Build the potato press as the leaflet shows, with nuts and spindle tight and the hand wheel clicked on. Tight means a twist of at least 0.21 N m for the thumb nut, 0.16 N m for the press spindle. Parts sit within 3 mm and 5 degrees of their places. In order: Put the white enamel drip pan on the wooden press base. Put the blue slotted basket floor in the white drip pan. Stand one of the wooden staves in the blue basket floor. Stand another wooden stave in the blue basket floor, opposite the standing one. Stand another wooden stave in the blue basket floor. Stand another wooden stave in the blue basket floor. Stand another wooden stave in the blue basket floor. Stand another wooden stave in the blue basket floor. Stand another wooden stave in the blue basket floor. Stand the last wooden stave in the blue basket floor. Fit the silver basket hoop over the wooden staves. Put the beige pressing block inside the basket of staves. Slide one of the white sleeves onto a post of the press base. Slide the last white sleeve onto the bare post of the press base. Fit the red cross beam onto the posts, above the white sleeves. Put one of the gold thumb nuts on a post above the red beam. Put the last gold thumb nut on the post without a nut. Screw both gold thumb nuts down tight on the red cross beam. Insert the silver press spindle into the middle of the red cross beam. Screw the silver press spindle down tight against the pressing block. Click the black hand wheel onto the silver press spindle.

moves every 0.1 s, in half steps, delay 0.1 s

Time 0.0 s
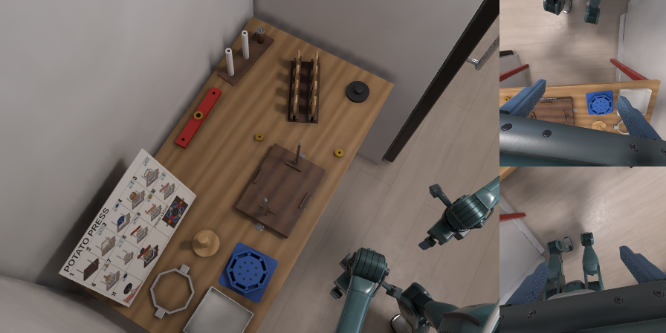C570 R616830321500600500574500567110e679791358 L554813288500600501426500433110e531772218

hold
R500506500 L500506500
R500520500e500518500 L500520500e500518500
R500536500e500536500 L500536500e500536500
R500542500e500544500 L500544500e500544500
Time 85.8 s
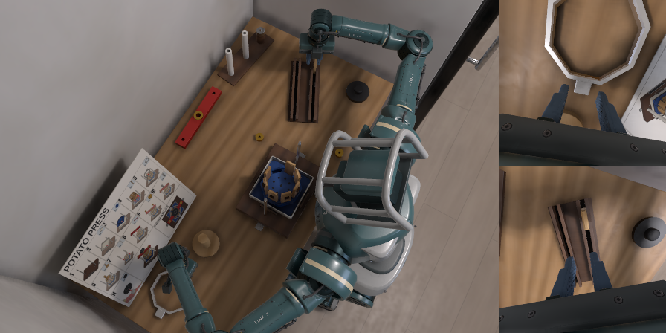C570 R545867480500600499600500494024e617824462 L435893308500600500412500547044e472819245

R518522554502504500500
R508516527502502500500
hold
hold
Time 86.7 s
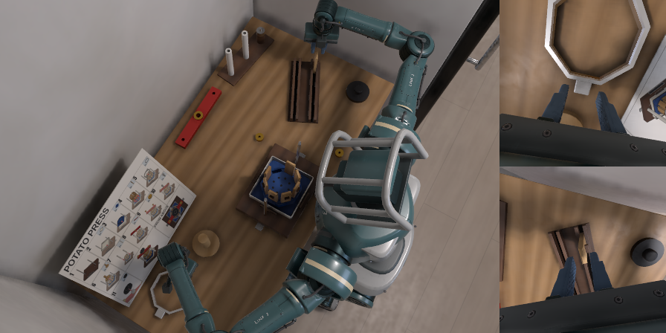C570 R549871491500600500600500491024e618825462 L435893308500600500412500547044e472819245

R500540500
R500526500
R500510500500500500495
hold
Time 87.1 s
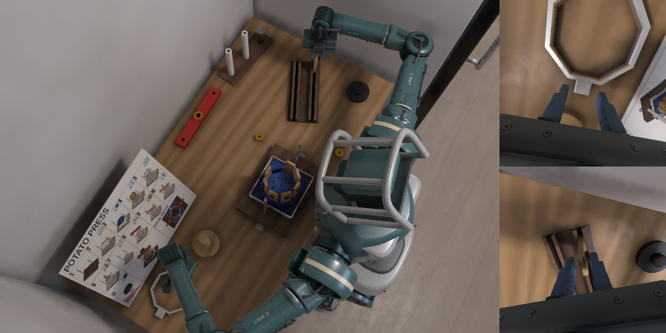C570 R549879490501600500600499490024e618825462 L435893308500600500412500547044e471818246

hold
R500498500500498500495
hold
R500500500500500500496
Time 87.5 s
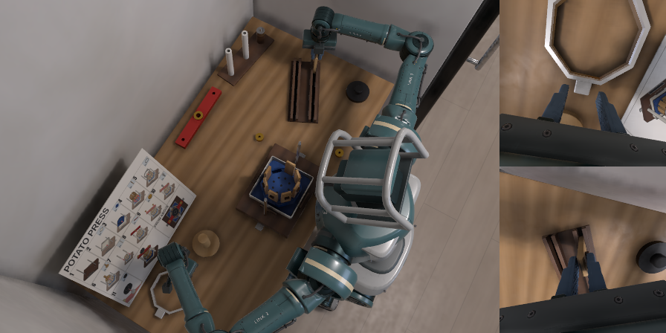C570 R549879490501600501600499491014e618825462 L435893308500600500412500547044e471818246

hold
R500500500500500500497
hold
hold
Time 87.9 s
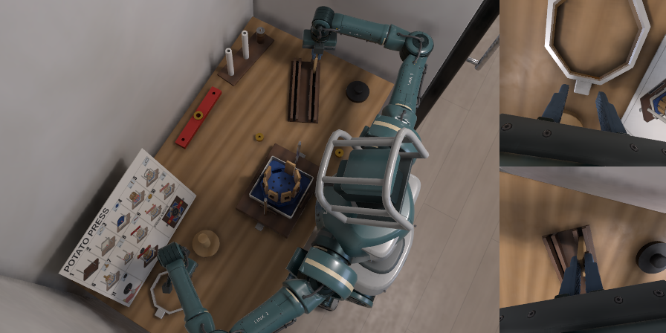C570 R549879490501600501600499491008e618825462 L435893308500600500412500547044e471818246

R500496500
R500480500
R497462497
R488456483500490500500
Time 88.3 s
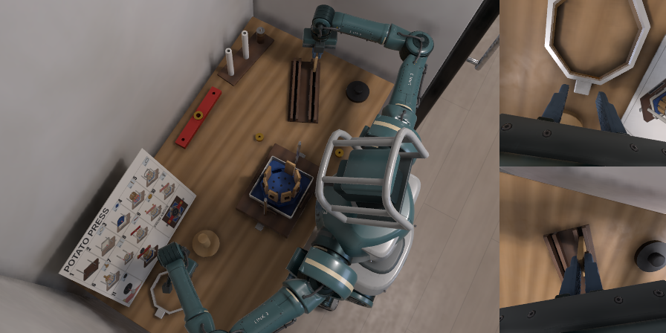C570 R549876490501600501600499491008e618825462 L435893308500600500412500547044e471818246

R476460463500478500500
R456472436500464500500
R439484413500450500500e463482509 Le500500502
R433490405500444500500e452480511 L498500500
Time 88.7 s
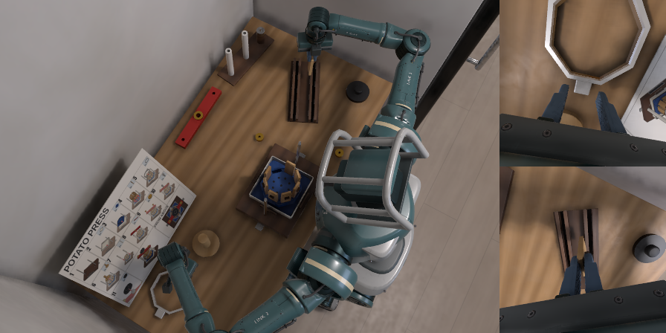C570 R541869480501600501599499512008e615823463 L435893308500600500412500547044e471818246

R433490405500444500500e444480511
R435492402500444500500e438478510
R438490398500444502500e433478506
R445490396500442502500e432476502
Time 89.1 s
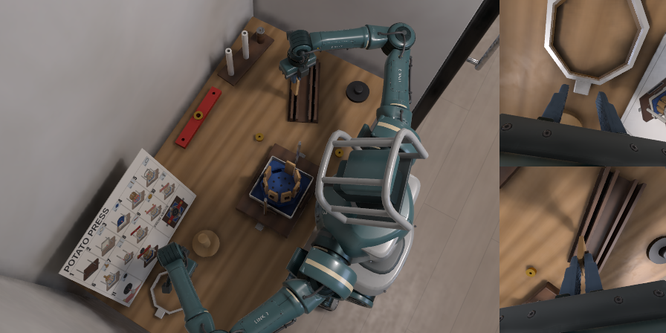C570 R526867458501600502585499553008e603819465 L435893308500600500412500547044e472818246

R452490394498442500500
R459490391498442500500
R468490387498442500500
R476490387500444500500
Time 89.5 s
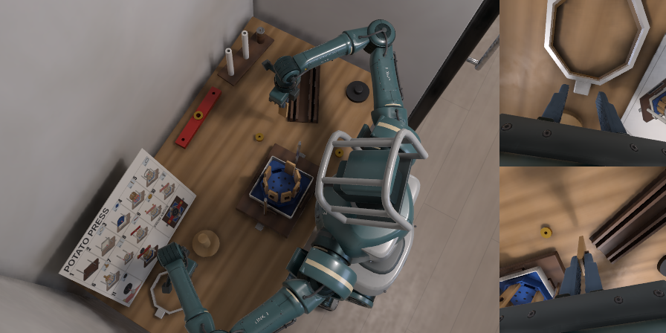C570 R516865434500600501554499584008e587814465 L435893308500600500412500547044e472819246

R483490385500444502500
R488490382498444501500e422478475
R490492382498444500500e417474467
R491492387500446500500e413476458
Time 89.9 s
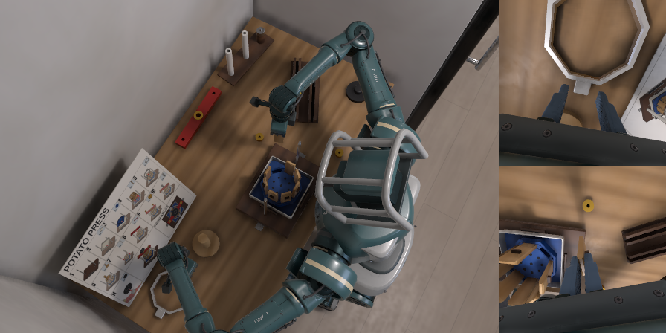C570 R512862408500600501513499599008e569809461 L435893308500600500412500547044e472819246

R491492393500448500500e418482455
R493504420498460500500
R494516449498476500500
R498512475498488500500
